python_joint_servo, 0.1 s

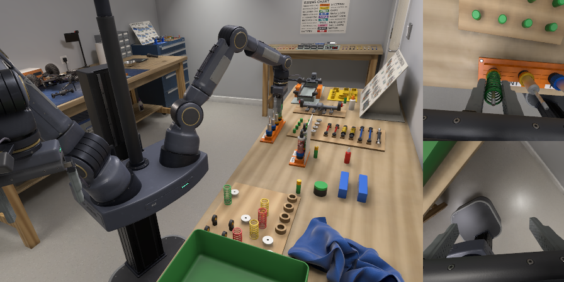R joints -26 -12 -34 100 -26 87 16, 310 -378 255, 0 1 -100, -39 -92 -1, 110. L joints 63 24 -17 74 3 64 -61, 175 698 83, 0 0 -100, 30 -95 0, 24. Torso joints 505. Base. Camera 854 -449 589, -64 62 -45, 72 69 -7
right.servo_j([-0.460, -0.203, -0.602, 1.753, -0.454, 1.511, 0.278])
right.gripper.move(0.110)
left.servo_j([1.106, 0.416, -0.302, 1.284, 0.056, 1.116, -1.070])
left.gripper.move(0.024)
torso.move(0.505)
base.move(0.000, 0.000, 0.000)

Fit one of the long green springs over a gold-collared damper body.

left.servo_j([1.106, 0.418, -0.302, 1.279, 0.056, 1.119, -1.069])
left.gripper.move(0.039)
